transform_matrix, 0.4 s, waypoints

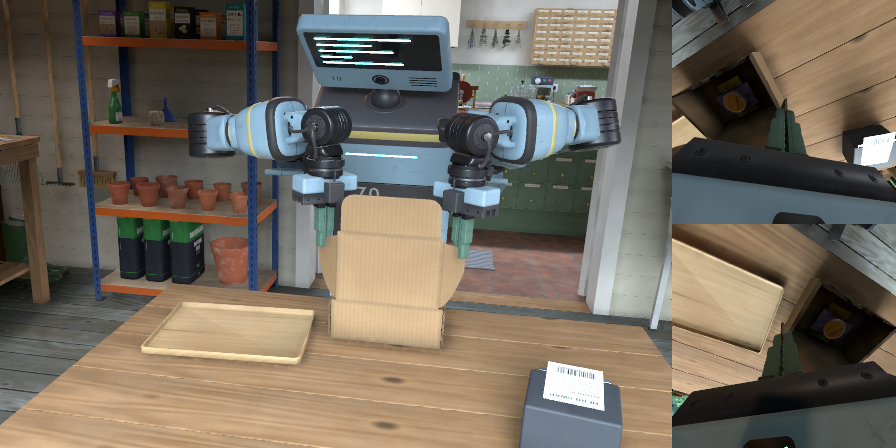R 537 -64 178, 2 0 -100, -63 77 -1, 2. L 540 186 177, 2 -1 -100, 63 78 1, 2. Camera 1634 141 513, -95 -16 -26, -17 98 3
right matrix: -0.773 -0.634 0.019 0.537 -0.635 0.773 0.002 -0.064 -0.015 -0.011 -1.000 0.178; gripper: 0.002
left matrix: -0.780 0.625 0.019 0.540 0.625 0.780 -0.008 0.186 -0.019 0.006 -1.000 0.177; gripper: 0.002

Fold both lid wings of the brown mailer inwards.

right matrix: -0.952 -0.306 0.018 0.527 -0.306 0.952 0.006 -0.047 -0.019 0.000 -1.000 0.176; gripper: 0.000
left matrix: -0.955 0.297 0.009 0.531 0.297 0.955 -0.010 0.169 -0.012 -0.007 -1.000 0.176; gripper: 0.000
